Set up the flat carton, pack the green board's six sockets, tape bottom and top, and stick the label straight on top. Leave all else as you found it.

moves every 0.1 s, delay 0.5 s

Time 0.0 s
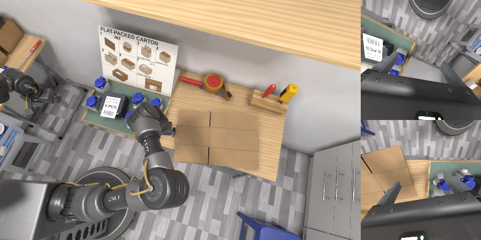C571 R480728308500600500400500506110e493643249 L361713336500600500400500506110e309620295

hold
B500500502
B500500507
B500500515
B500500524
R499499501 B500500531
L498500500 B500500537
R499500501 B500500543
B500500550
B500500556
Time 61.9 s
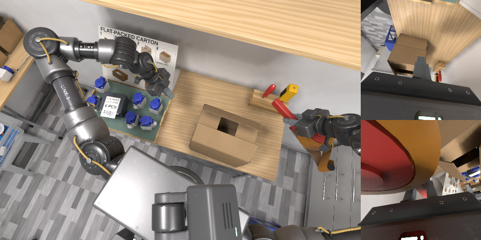C571 R602688312467582546419500441022e644640220 L488705340551584480536500593000e388636341

hold
R503501502499500500500
hold
hold
hold
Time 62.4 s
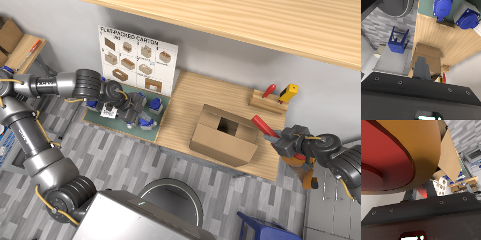C571 R583688297464582544424501435022e634640211 L467705316552584485528500596000e370636314

hold
hold
hold
R497496504502497501500 L505498501499500500510
R492490507506494502500 L509495499499500500515
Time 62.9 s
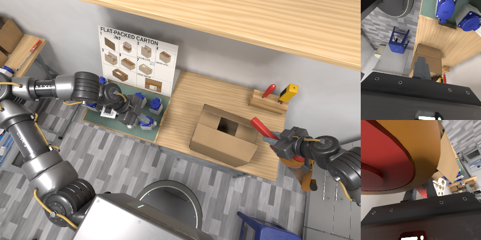C571 R584688297463582543424500435022e634641211 L468705316552584484528500596000e370636314

R487485509510491504500 L513492498499500500500
R484482510513489505500 L517490498498500500508
R484480510514489506500 L519490499
R484478510515490506500 L519490499498501500507
R483477508515492507500 L518490499
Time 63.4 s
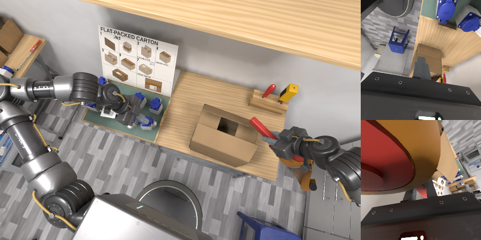C571 R583687298461580545426501433022e634641211 L469705316552584484528501596009e372635315

R482475507516492507500 L517489499499500499508
R483474506516493507500 L517489498499500499500
R485474505517494508500 L518489499499500500507
R487473504517496509500 L518490499e519488504
R489473503517497509500 L518491499499500500508
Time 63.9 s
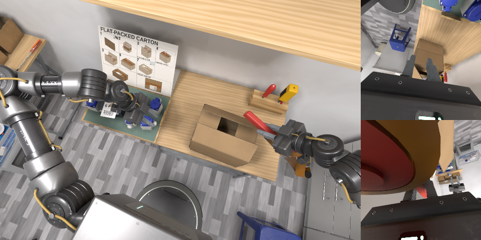C571 R574677304442561554439512422022e635647208 L478699316552583481529504596030e380632319

R490472502517498508500 L518490499499501500500
R492472502517500509500e502512492 L518490499499501500507
R494472501517501509500e502512492 L518490499499500501500
R497473500516502509500e501513493 L518491499499500501508
R501474499516503510500e501514493 L519491499
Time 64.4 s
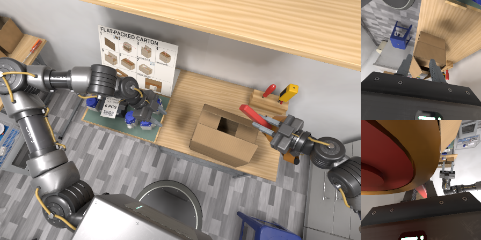C571 R566663307429533562444526422022e637654205 L488694315552583480529505596053e389627321

R504475499516505510500 L519491499500500500507
R507477498515507510500 L519492499
R509478497515508510500 L519493500501501501508e521489503
R512481497514509511500 L519494499
R515483497513510510500 L520494499501501501503
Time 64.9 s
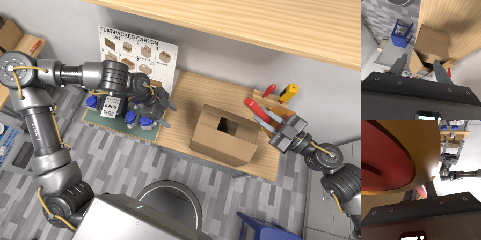C571 R564650308427501569436538433022e637661201 L497689315551583478529507595068e399623323

R518488496512511510500 L520495499
R520490495512512510500 L520495500501500501500
R522495495510513511500 L519497500501500501500
R524498494509514511500 L519498499502501501500
R525502493508514510500 L520499499
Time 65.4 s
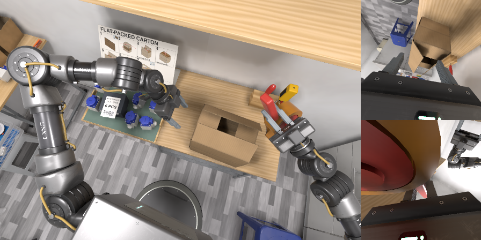C571 R569640307439473574422539451022e637668198 L506686315549584478530507595086e410619324

R527506492508515510500 L520500499502501501500
R528510491507516510500 L520501499502501501500
R528514490505516510500 L520502499502502501500e523495496
R528518489504516510500 L520504500502502501500
R528522488503516510500 L519506500502501501500
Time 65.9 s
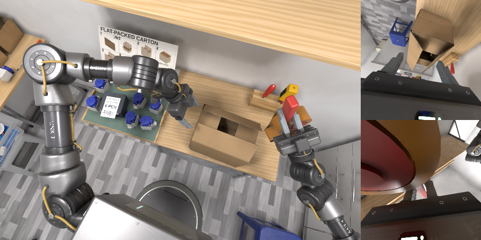C571 R581638304464450579407529477022e636678195 L517684315547586479531506595086e421617324

R528527487502517510500 L519507499502501501500
R526530486502517510500 L518508499503502501500
R525534484501517510500e484533503 L518509500503502501500
R521535484500516509500e482535501 L516509500502501501500
R508532492500511506500e479537503 L513508500502501501500
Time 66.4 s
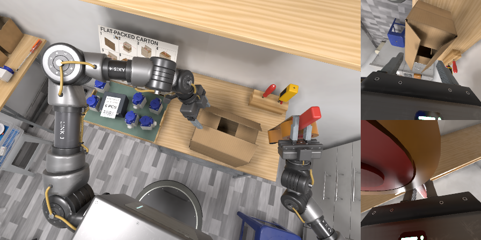C571 R597646299501439580401511509022e633691193 L529686315545587481534504594086e434616323

R494524500500505503500 L510507500502501500500
R491513503 L505504500
hold
hold
R498498500
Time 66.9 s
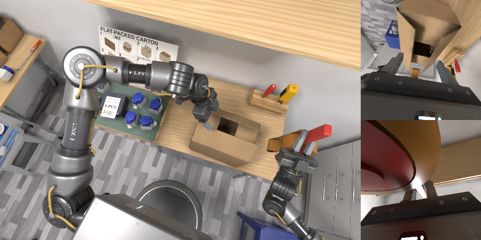C571 R609662292530442576406497535022e625708193 L537690315542589482536501593086e445617322

R499498500501500500500
hold
hold
hold
hold
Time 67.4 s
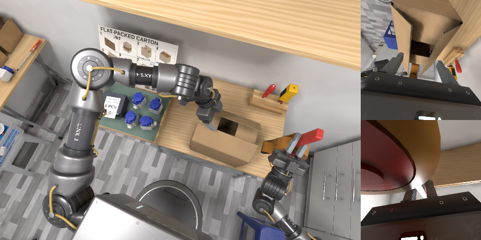C571 R607667292533442575407495537022e622712194 L539692315542589483537500593086e447618321

R499498499 L500500500
hold
hold
hold
R499499499 L499518499
R500500499500499500500 L499535498
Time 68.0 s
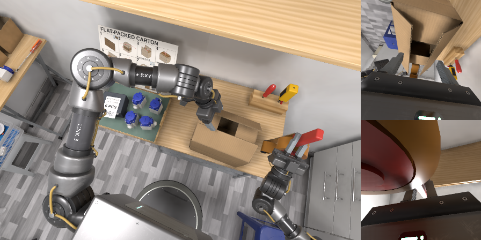C571 R607667292533442574407495537022e622712194 L539692315542589483537500593086e447618321

L499540498e506521508
L500532500
L499528500
R498500500 L499524499
R494507503e492512502 L499520500
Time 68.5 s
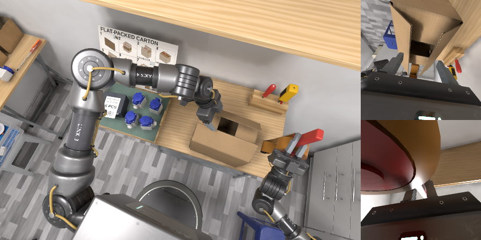C571 R607667292533442575407495537022e622712194 L539699315542589483537500593086e448623323

R489515506e484522502 L499516500
R485521508 L499515500
R485519507 L499513500
R487512506501500502500 L499511500
R490504505502500504500
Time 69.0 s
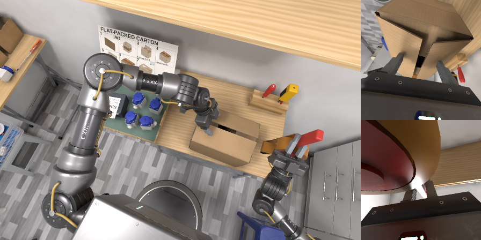C571 R606668292532442575407495536022e621713194 L539710315543589483537499593086e449630326

R494500504502500504500
hold
R498499502
L499506500500500501500
hold
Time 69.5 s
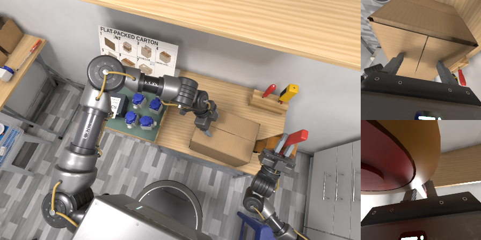C571 R599676295534442574407493537022e613723197 L539714315543589484537499593085e449632326

R498495502501499503500
R497488502
R497481502
R497479502
R497479502502500502500
R497479502
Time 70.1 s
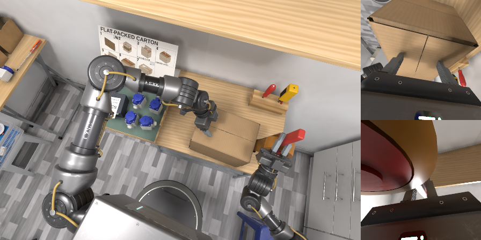C571 R599676295533442574407493537022e613723197 L539714315543589484537499593085e449632326

R497477502500500501500
R496474502499499498500e508488511
R490477505499499496500e505490514
R481487509499500496500e493502520
R476497511498500496500e487510519
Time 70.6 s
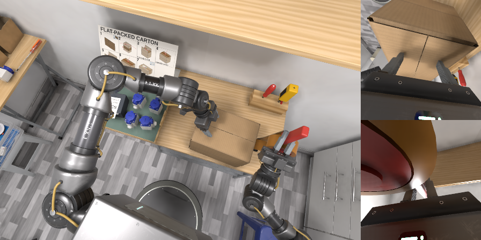C571 R598668295533442574407494537022e614721200 L539714315543589484537499593085e449632326

R478504509498500495500e489509511
R482505508498500495500e492506507
R482505509498500495500e491506509
R481505510497500496500e489508511
R480505511497500497500e487509512
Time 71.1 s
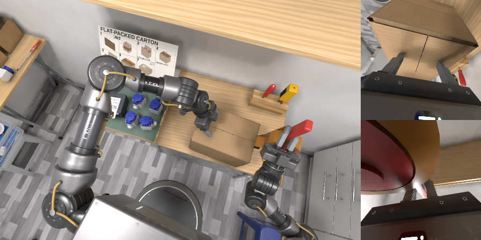C571 R591659298530442576407500536022e613720208 L539714315543589483537499593085e449632326

R480505511498499497500e487508512 L500506502
R480505511498499497500e487508512
R485505509498500498500e489507509
Re493504504
R498506503
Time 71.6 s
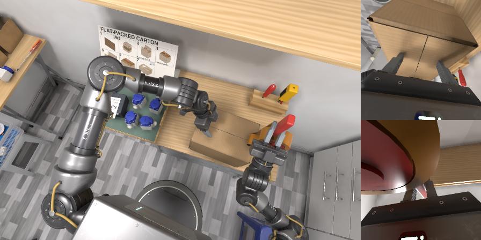C571 R581659301526442577407508537022e607724214 L539714314543589483537500593085e450632326

hold
hold
L500497507498500502487
L501490514495500502465
L503489522492499502500
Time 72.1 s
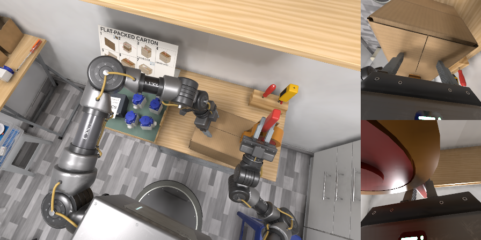C571 R575659304524442578408511536022e603726218 L539714315543589483537500593085e450632326

L502493524491499502460
L502497525490500502460
L503498525490500502460
L503498526491500502460
L503499524491500502460
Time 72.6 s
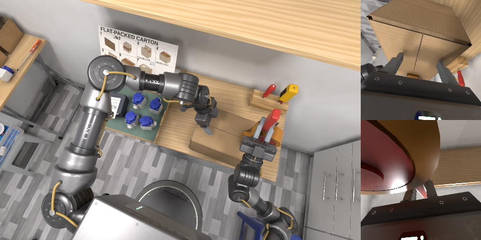C571 R575659304524442578407511536022e603726218 L539711321541588477536508593078e450632326

L502502519493499501473
L502506512496499501500
L501510506
L501513502499500500500
L500514501
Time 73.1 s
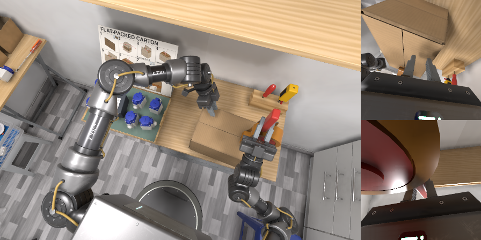C571 R575659304524442578407511536022e603726218 L540710333538584462536525590006e457636325

R497506503498500499500 L500512501
R483506509496500494500 L500511501
R468507516494500488500
R460508521493500485500e487503519
R458509522493500485500e486502520
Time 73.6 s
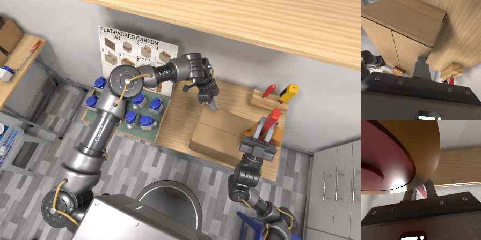C571 R575659304524442578407511536022e603726218 L541714335538583459535528589000e460640325

R458512521493499486500e484503518
R459515520493499486500e483504516 L500511501
R460517520493500486500e482504515
R459518520493500486500e480504516
R460518520493500487500e478504516
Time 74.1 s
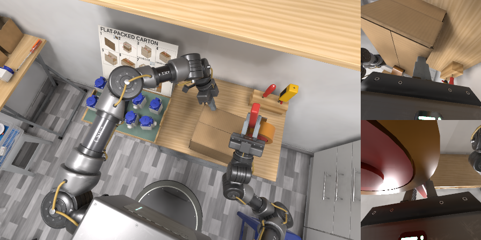C571 R560659310513444582412532535022e598727226 L541714335539583460536527589000e460641325

R460518520493500488500e477504517
R461518520494500489500e475504517
R461518519495499490500e475504515
R461519519495499491500e474504514
R462519518495500491500e473503514
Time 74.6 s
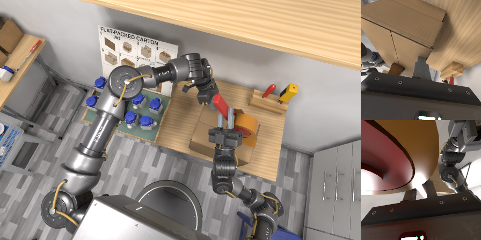C571 R538665318497453588426560530022e589727234 L541714335539583460536527589000e460641325

R462519518495500491500e472503514
R462518518496500492500e471502514
R464513518497500495500e468502514
R466507517499500499500e466501513
R466505516500500501500e465500512
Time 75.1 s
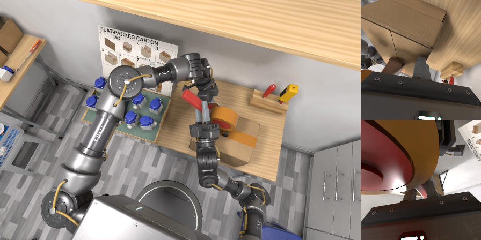C571 R515674327487464592443579523022e577728243 L541714335539583459535527589000e460641325

R466504516500500501500e465499511
R467504516500500501500e465498510
R468504516500500501500e466497509
R469503515499500500500e469495509
R474504513499500499500e475495507
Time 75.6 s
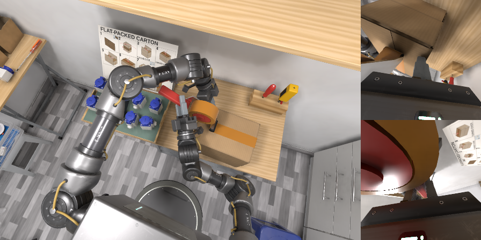C571 R496678335483469594452585519022e562728250 L541714335539583460535527589000e460641325

R484510509e486499502
R495515504499500497500
R505513499499500496500
R510507498498500495500
R508502499
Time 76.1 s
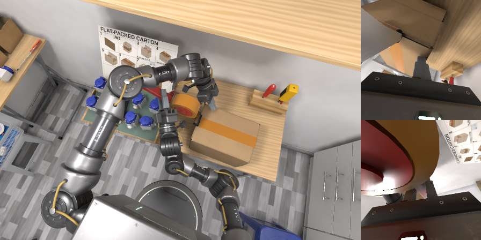C571 R481680341483470594452586519022e546726255 L541714335539583459535527589000e460641325

hold
hold
R504503501
R504506501
R504512502
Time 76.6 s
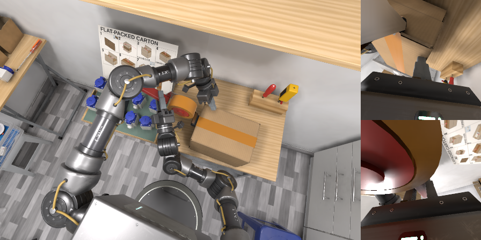C571 R481684341482471594454587518022e547727253 L541714335539583459536527589000e460641325

R504517502
R504520502
R504520501
R504521502
R505518501499501497500
R513503498501501504500
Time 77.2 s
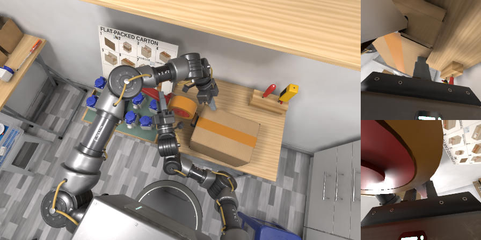C571 R481688341482471594454587518022e547728252 L541714335539583459536527589000e460641325

R522487494504500511500e509503496
R527478493506500514500e510502497
R527477493506500514500e507502497
R523482493505500512500e506502497
R521486494504500510500e506502497
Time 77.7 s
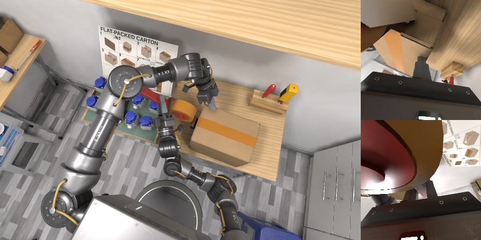C571 R482695340483470594453586519022e547732248 L541714335539583459536527589000e460641325

R520489495504501509500e504502496
R518490496503501508500e504502497
R513494497502500504500
hold
hold
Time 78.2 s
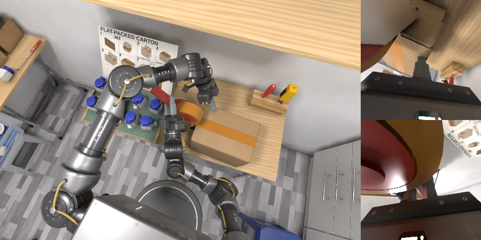C571 R493685336493457590431568527022e549734245 L541714335539583459536527589000e460641325

hold
R490488508498500496500 L500488501
R477474513 L500464501
R476464511499500497500 L500444502
R484465503 L496441502e499461488
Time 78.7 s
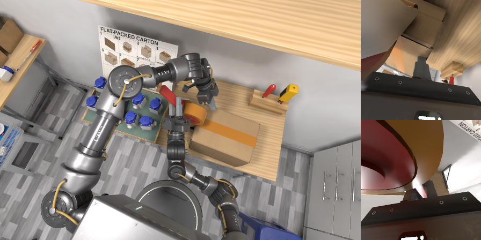C571 R498682334499452588423557530022e549734245 L541714335539583459536527589000e460641325

R494466498500500498500 L495444504
R502471498e501487513 L496451507
R516481499e513492508 L496473509499498501500
R529491499e526498501 L493495508497495502500
R541495497e541500496 L488507507496492502500
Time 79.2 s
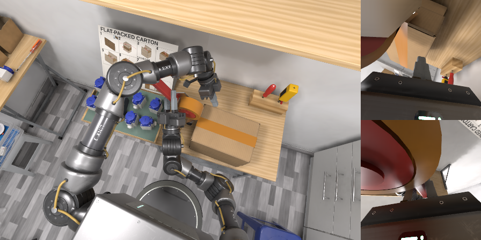C571 R490670338497454589426560529022e541729252 L540696336538583460535528590000e459629322

R550495496499499499500e552498494 L485509507495490503500
R552494495497493500500e568491492 L484509507495490503500
R549494495494487501500e582481490 L485509506495490503500
R545496495490485501500e588469487 L486508506495489502500
R544497496487486501500e591457482 L484509506495489502500
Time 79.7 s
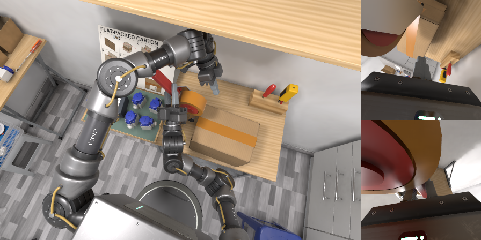C571 R500661337497454589426561529022e550726254 L536684340539583460529531591000e458622320

R542499496485487501500e586446478 L484508505495490502500
R541501496483490501500e578439474 L484507504495490503500
R542504496481492502500e569436470 L484507503494489503500
R541507496481494502500e556435470 L485507503494490502500
R540510497481497503500e544439472 L484508503495490502500
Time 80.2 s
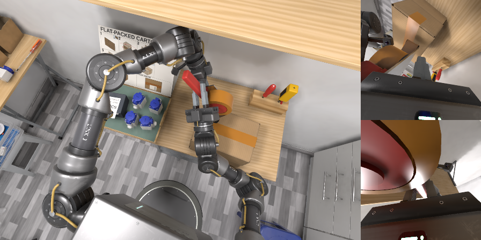C571 R523659336483463591421560509022e590715249 L529688343543581460511539591000e447626325

R539511498480499503500e535444474 L484507503495490502500
R538514497480501503500e524453478 L485506502494489501500
R537515496480502504500e519460480 L485506502494489501500
R536518496480504505500e514468484 L485506501494490501500
R536520496481505505500e510473486 L486505501494490502500
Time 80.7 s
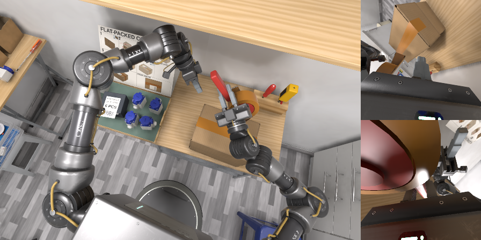C571 R544661334470489595417553480022e621686235 L522692346547579460493548587000e437631329

R536524496482507504500e507479489 L485506500494490502500
R535526496482508504500e504482493 L486505500494490501500
R533527496483509505500e504487495 L486505499494490501500
R533529496483510505500 L486505499494489501500
R532532496484510504500 L486504499494490501500
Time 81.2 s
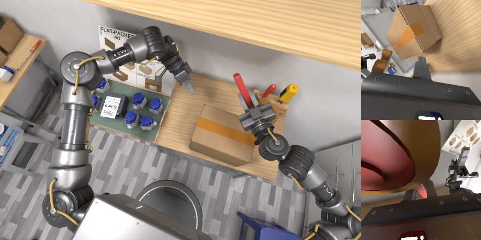C571 R564669332473519594412536468022e630668225 L514695347552576462476556579000e425637331

R532534496484511504500 L486504499494490500500
R532538495485512504500 L487503498493490500500
R532541495485514504500 L487504498493490501500
R531543495486514504500 L487503497493490501500
R531545495487515504500e498505506 L487503497494490500500
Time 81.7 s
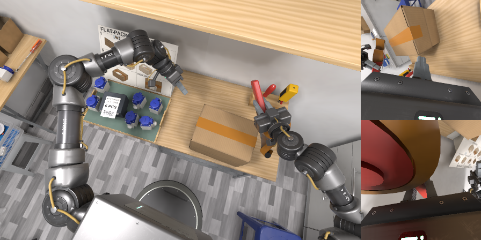C571 R582684331484544588405518474022e632663222 L507698347558573464460563566000e414643332

R531548494488515503500 L487502497494490500500
R529549494488515503500 L487502497493490500500
R528550494489515503500 L488501496493490500500
R527550495490515503500 L488502496493490500500
R526552495490514502500 L488501496493491500500
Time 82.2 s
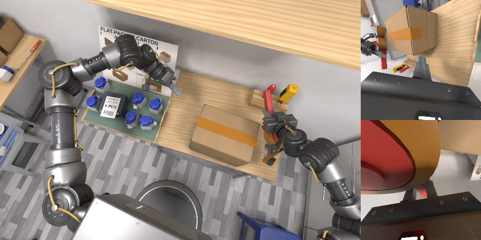C571 R600708329500566575400504496022e631666223 L500700345564569467448571548000e402649331

R523548495491513502500e492514512 L488501496493491500500
R514529496494508501500e495506508 L492500497
R504509498 L497499498499498499500
hold
L500500499500500500500
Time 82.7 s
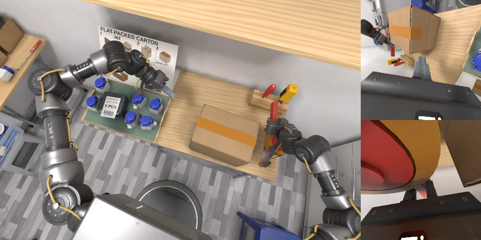C571 R613732327512577562402500520022e628675227 L494701344569566470442575531000e392655328

hold
Re499504500
Re497513500
R499499499498501501500e496519499
Re494522499
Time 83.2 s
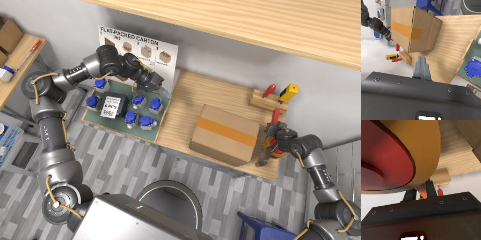C571 R618742326517581556404500529022e627677229 L492701343571564472440577524000e388656327

R500499500499500500500e493523499
Re492526498
Re491524499
Re489527501
R499498499e485536501
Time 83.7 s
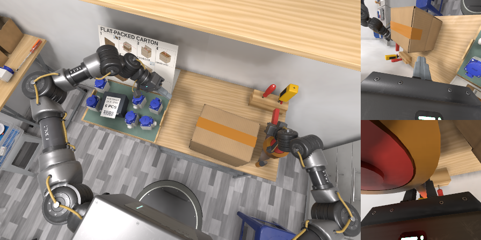C571 R618742326517581556404499529022e626683228 L492701343571564472440576524000e388656327

Re481543502
Re486528501
Re495509501
Re497504501
R499499499e497504502
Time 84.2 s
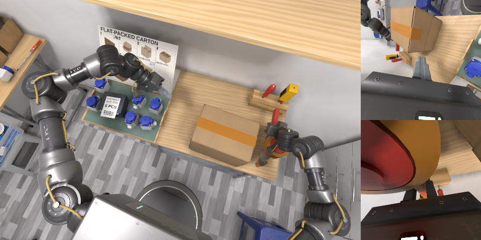C571 R618742326517581556404500529022e623692228 L492701343571564472440576524000e388656327

Re497504501
hold
hold
R500515499499501500500
R500532499
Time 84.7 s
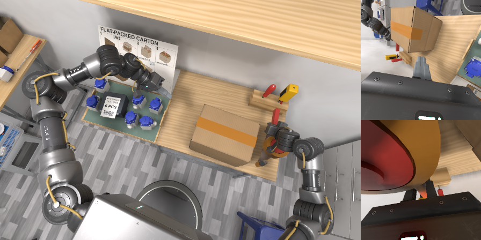C571 R618742326517581556404500529022e619699228 L492701343571564472440576524000e388656327

R499543499
R500540499
R500531499
R500522499500500500528
R499511499
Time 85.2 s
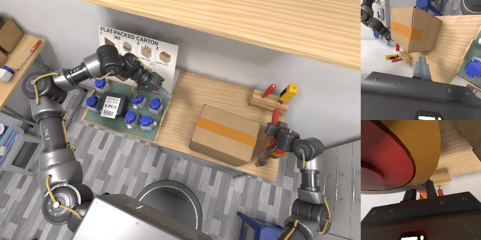C571 R618746326517581555404500530022e618702227 L492701343571564472440576524000e388656327

hold
hold
L500500500
hold
hold
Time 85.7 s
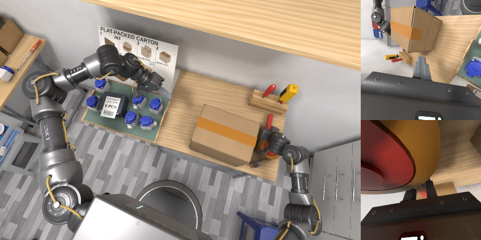C571 R618763326517581556405500530027e615709224 L492701343571564472440576524000e388656327

hold
R500484500
R500469500
R500459500e509481507
R499462498499500501492 L500500499
R498469495498499504500 L502503498
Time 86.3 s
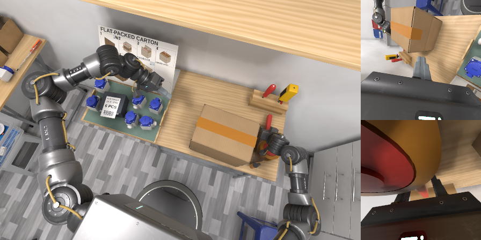C571 R618763326517581556405500530050e615709224 L492701343571564472440576524000e388656327

R496477492497498509484 L505507495
R495478487497497514500e511478499 L509512492
R495475483496497518491e516469497 L510514491
R496472479495497519500e519464493 L511515490
R497472478494496519492e517465491 L510515490
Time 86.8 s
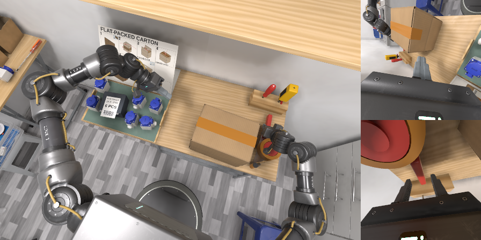C571 R618748325516582555404499529050e619701227 L492701343571564472440576524000e388656327

R499473478495496519500e515467490 L510515490
R501475478495496520493e513469490 L511516490
R501477477495496520500e511472491 L511516491
R501479477495496520491e509474493 L511516490
R499482478495496519500e507476495 L510514490
